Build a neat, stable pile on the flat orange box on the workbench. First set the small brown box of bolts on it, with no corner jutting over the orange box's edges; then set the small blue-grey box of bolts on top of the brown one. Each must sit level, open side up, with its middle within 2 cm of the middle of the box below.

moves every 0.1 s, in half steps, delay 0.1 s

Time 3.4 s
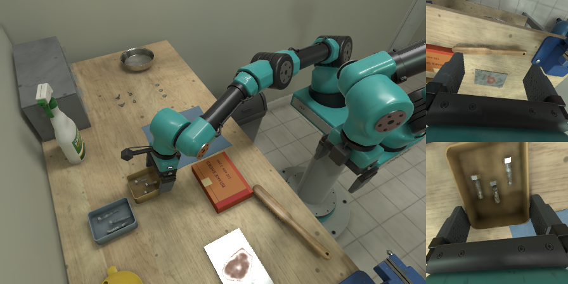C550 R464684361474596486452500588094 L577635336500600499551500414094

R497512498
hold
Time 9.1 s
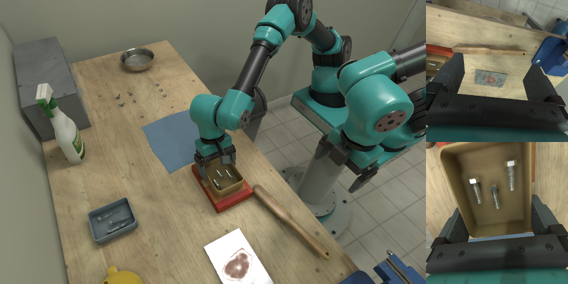C550 R509677366514596474413500451088 L577635336500600499551500414094

hold
R500500500
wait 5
R500500500500500500505
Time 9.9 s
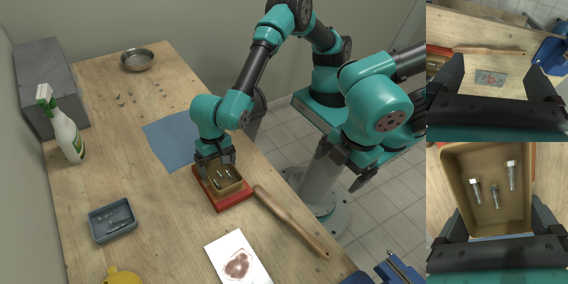C550 R509678366514596474413500451088 L577635336500600499551500414094

hold
hold
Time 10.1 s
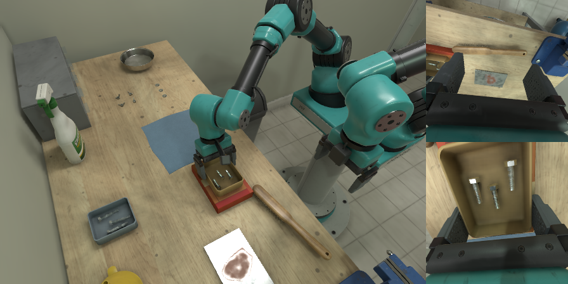C550 R509678366514596474413500451093 L577635336500600499551500414094

hold
R500496500 L497500501502498501500
R499490502 L490500501504496505500
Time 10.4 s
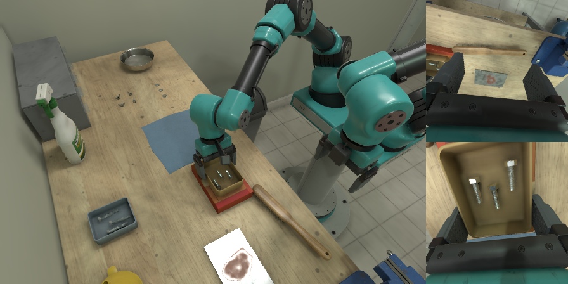C550 R509677366514596474413500451093 L577635336499600500551500414094

R496478507 L477502502509490512500
R494464510 L464504506515484521500
